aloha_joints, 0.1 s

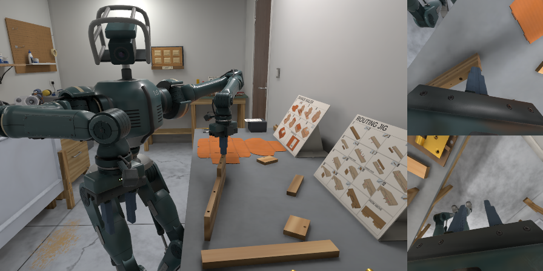R joints 110 62 -109 96 -81 88 -146, 467 -351 149, 0 -1 -100, -2 -100 1, 40. L joints 119 59 -119 133 -82 78 53, 329 219 120, 1 0 -100, 28 96 0, 0. Torso joints 358. Base. Camera 913 -610 472, -62 74 -27, 77 64 -2
[2.072, 1.038, -2.075, 2.322, -1.436, 1.356, 0.925, 0.00, 1.927, 1.078, -1.908, 1.676, -1.415, 1.540, -2.553, 0.37, 0.358, 0.000, 0.000, 0.000]

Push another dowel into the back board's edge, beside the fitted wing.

[2.052, 1.030, -2.086, 2.317, -1.454, 1.337, 0.928, 0.00, 1.928, 1.072, -1.906, 1.667, -1.411, 1.545, -2.556, 0.37, 0.357, 0.000, 0.000, 0.000]
